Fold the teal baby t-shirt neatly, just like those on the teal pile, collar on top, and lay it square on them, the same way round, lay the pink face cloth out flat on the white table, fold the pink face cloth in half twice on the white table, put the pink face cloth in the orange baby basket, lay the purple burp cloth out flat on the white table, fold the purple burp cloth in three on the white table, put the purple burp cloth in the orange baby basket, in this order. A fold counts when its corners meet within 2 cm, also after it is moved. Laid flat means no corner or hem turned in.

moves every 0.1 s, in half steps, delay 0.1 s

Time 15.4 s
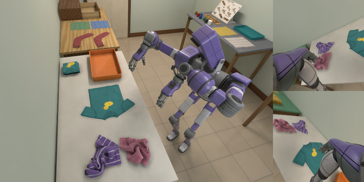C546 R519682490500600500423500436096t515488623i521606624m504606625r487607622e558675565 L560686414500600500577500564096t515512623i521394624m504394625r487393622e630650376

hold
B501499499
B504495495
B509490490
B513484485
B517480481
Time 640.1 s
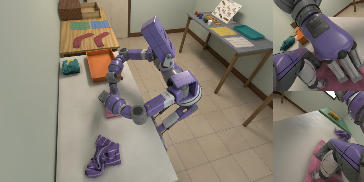C546 R480753462500600499529499404041t515517624i521573625m504573625r487570622e490699555 L458753459500600501528501404041t515483624i521427626m504428626r487431621e520695390

Rt500505500i500495500m500496500r500494500 Lt500495500i500506500m500506500r500505500
R500506500t500505500i500495500m500496500r500494500 Lt500494500i500506500m500506500r500505500
Rt500506500i500494500m500496501r500494500 Lt500494500i500507500m500506500r500505500
Rt500506500i500494500m500496501r500494499 Lt500494500i500507500m500506500r500505500
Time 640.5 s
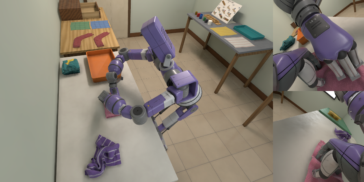C546 R480753462500600499529500404033t515520625i521568626m504569625r487563622e490699555 L458753459500600501528501404031t515479625i521433626m504434626r487437622e520695390

R499504502t500507500i500494500m500495501r500494499 Lt500493499i500507499m500506499r500505500
Rt500507500i500493500m500494500r500494500 Lt501493499i500508499m500506499r500505500
Rt500507500i500493500m500494500r500495500 Lt501493499i500508499m500506499r500505500
Rt500507499i500492499m500494499r500495500 Lm500505500r500505500
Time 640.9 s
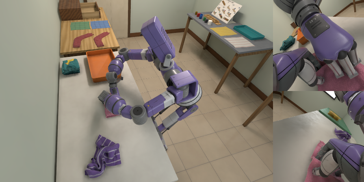C546 R480753462500600499529499404022t515526625i521562626m504563626r487556622e490699555 L458753459500600501528501404020t515474625i521439626m504440625r487443622e520695390

Rt500508499i500492499m500494499r500494500 Lt500498500i500507499m500505500r500505500
Rt500508499i500492499m500494499r500494500 Lt500499500i499508500m500506500r500505500
Ri500493499m500495500 Lm500507499r500505500
Rt500502499i499492498m500495500 Li499508499m500507499
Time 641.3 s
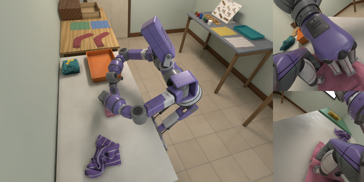C546 R480753462500600499529500404011t515530625i522556626m504557625r487550622e490699555 L458753459500600501528501404016t515474625i522444627m504443626r487449622e520695390

Ri499497499m500495500 Lt501490498i500507498m500504498
Rm500494499 Lt502477493i499514494m501507496
Rm500494499 L499506497t504465487i498519491m501511494
R499504502t501504499i500498499m500496499 Lt504463485i498520490m501511494
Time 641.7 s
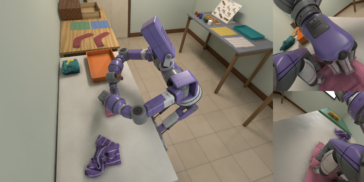C546 R480753462500600499529499404010t514528625i521554626m504553626r487548622e490699555 L459753459500600501528501404009t515473625i521450625m504446626r487453622e520695390

Rt502517496i499491497m501496498
Rt503529490i499484493m501493495 Lt504466485m501510495
R499506502t505538484i498479490m501490494 L498506499i498522489
Rm501489494 Lt504466485m500511495
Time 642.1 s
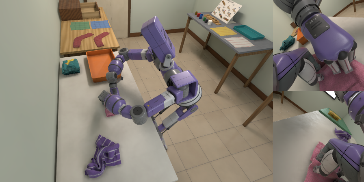C546 R480753462500600500529500404006t514530625i521552626m504552626r487548622e490699555 L459753459500600501528500404005t515468624i521449626m505448625r487452622e520695390

hold
Ri497480490
Rt505535484i497479490m501488494 Lt504465485i497523489m501511495
hold
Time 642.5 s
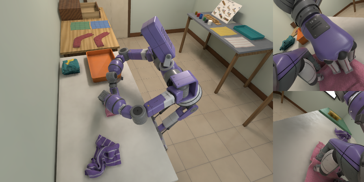C546 R480753462500600500529500404004t515532624i522552625m504551625r487548622e490699555 L459753459500600501528500404004t515468624i521449626m503449625r487453622e520695390

Rt505536484 Lm502511495
Ri497478490 L498506499t504464484i496524488m503512494
Rm503488495
Rt505537484
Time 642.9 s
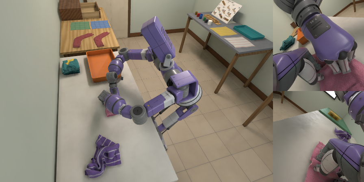C546 R480753462500600500529500404003t514532624i521551626m502550625r487548622e490699555 L458753459500600500528500404004t516468624i522449626m504449626r487453622e520695390

Rt505538483i497478489m504488494
Rt505539483m503488494
R499498502 L501500498
R499490502 L501492498
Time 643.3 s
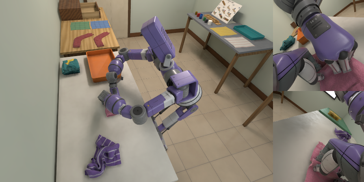C546 R480753462500600500529500404003t515532625i521550625m505550626r487548622e490699555 L458753459500600500528500404004t517468624i522449626m508449626r487453622e520695390

R500484500m498487493 L500486500
R500478500 L500478500
R500476500 L500474500
R500474500 L498472499
